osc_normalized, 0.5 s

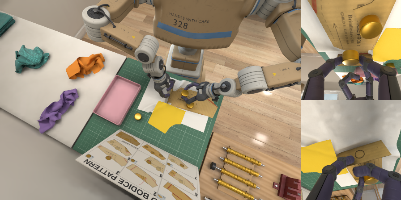R 397 -53 827, 8 31 -95, -90 44 7, 0, tips 0 0 146, 0 11 108. L 378 30 839, -11 -61 -79, 99 -12 -4, 28, tips 0 22 145, 0 -22 146. Base. Camera 682 -25 1522, -31 -15 -94, -25 97 -7

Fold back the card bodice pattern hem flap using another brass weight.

[0.000, -0.002, 0.000, 0.000, 0.000, 0.000, 1.00, 0.000, 0.000, 0.000, 0.000, 0.000, 0.000, -0.003, -0.001, -0.197, 0.000, 0.000, 0.000, 0.79, 0.000, 0.000, 0.000, 0.000, 0.000, 0.000, 0.000, 0.000, 0.000]
